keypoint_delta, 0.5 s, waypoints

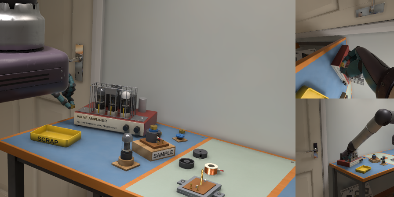R -234 398 1361, 62 77 -15, 23 0 97, 7, tips 15 31 124, 16 61 126, 7 45 63, -10 42 56, -22 42 51. Camera 473, 2 26 97, 100 -7 0

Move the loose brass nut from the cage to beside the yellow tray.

R481515507480498467488499449t502514495i502485495m500500500r499501500l500500500
